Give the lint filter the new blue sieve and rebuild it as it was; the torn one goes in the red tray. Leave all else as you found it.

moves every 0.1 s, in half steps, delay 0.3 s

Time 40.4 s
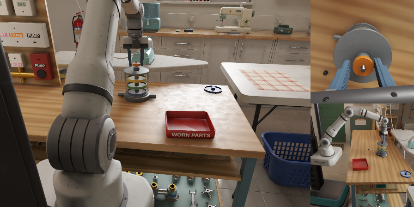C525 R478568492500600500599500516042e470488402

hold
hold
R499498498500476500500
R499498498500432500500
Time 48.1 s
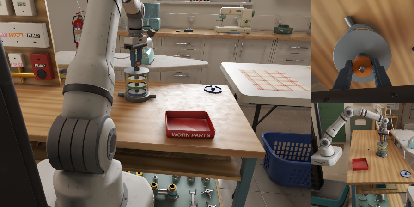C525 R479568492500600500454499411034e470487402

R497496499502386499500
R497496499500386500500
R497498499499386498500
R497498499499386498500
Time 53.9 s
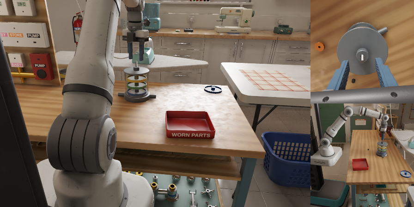C525 R478561492500600500588500453046e470486400

R500538500
R501556502
R500558500
R500542500
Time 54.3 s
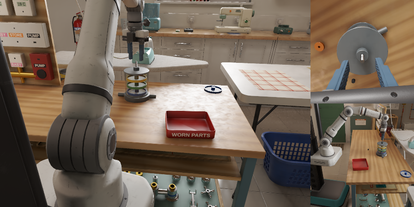C525 R478562492500600500588500453046e470486400

R500520500
hold
hold
R500498500500500500460
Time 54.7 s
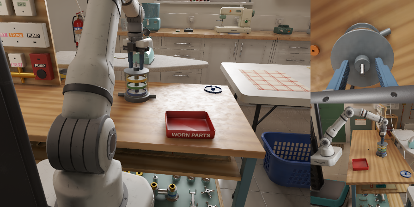C525 R478573492500600500588500453046e470488403

R500500500500500500460
R499500498500500500460
R499500498500500500461
hold
hold
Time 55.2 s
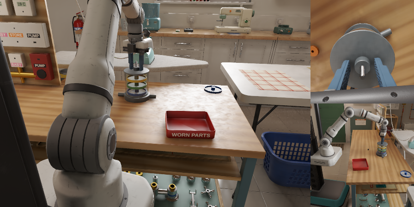C525 R478573492500600500588500453039e470488403

R500498500
hold
hold
hold
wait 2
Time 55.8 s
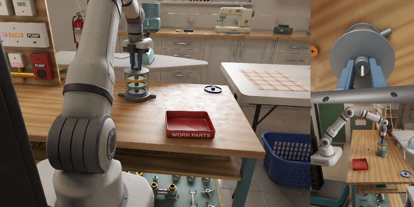C525 R478573492500600500588500453025e470488403

hold
R500470500
R499440498
R499410498
R502402499500502500500
R515410503500504500500
R535432511500506500500
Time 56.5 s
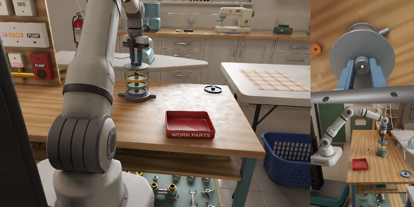C525 R478565492500600500588500453025e470487401

R563472521500508500500
R584506530500510500500
R596534531500514500500
R593550530500516500500
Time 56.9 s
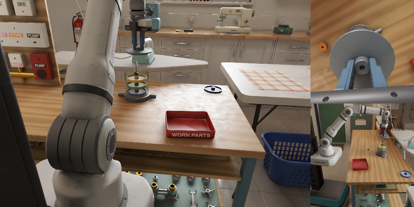C525 R483549493500600500587500450025e471486400

R587564528500516500500
R580572528500516500500
R572582525502518499500
R563588521501518497500
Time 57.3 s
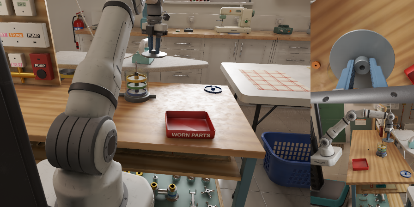C525 R503558501499600500581500441025e482498410

R552594517499518498500
R542600516500516500500
R529606512502514499500
R519606506502512499500
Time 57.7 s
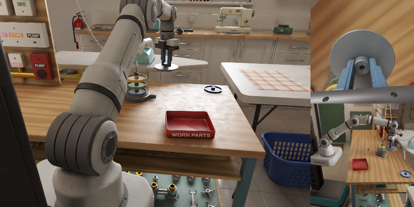C525 R517576505500600499573500431025e489509417

R510596502500510500500
R505584502500508500500
R501558502
R498530501
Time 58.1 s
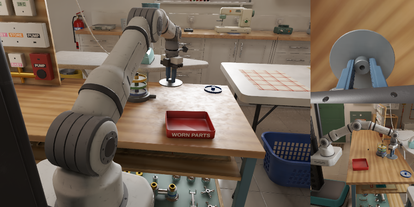C525 R521595507500600500567500426025e492515420

R499510498
R499502498500500500521
hold
hold
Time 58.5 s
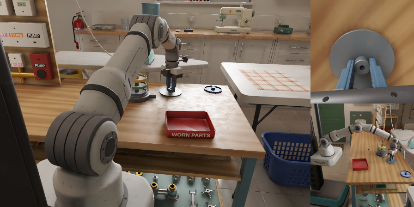C525 R521606507500600500565500424025e493520422

hold
hold
hold
hold
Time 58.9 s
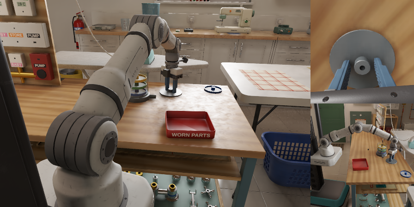C525 R521606507500600500565500424046e493520422

hold
R500472500500500500482
R499440498500502500500
R494408494500506500500
R487396489500510500500
R471396479500512500500
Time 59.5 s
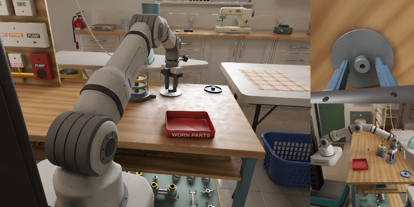C525 R521603507500600500565500424046e492520422

R453406466500514500500
R436422452500516500500
R425436445500516500500
R418452439500516500500
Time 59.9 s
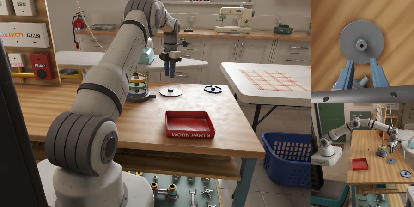C525 R517583504500600500559500419028e490510417

R414464437498516501500
R411478434498516501500
R412488436499514503500
R426504446501510502500
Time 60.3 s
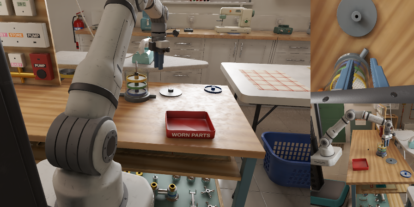C525 R500570491501600500548500412028e479489402

R448516462500506500500
R474516482
R492508493
hold
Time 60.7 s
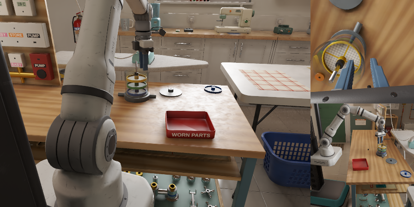C525 R486569481500600501542501409028e473482394

R500500500
hold
hold
R500518500
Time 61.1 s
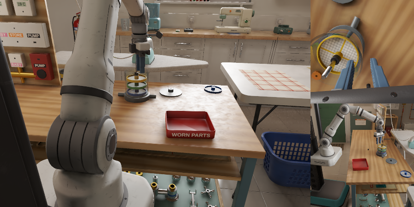C525 R484571479500600500541500409028e471480392

R498536501
R499546503
R501536502
R500520500
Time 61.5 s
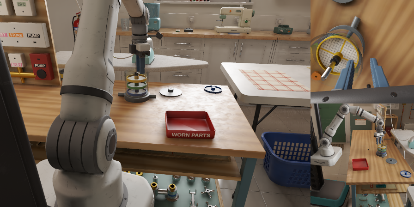C525 R484575479500600500541500409028e472481393

hold
R500500500
R500500500500500500472
hold
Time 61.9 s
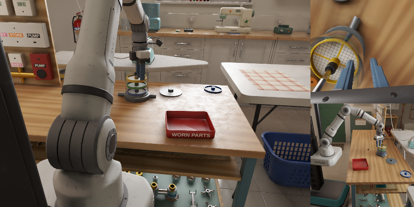C525 R484580479500600500541500409028e472482395

hold
hold
hold
hold
hold
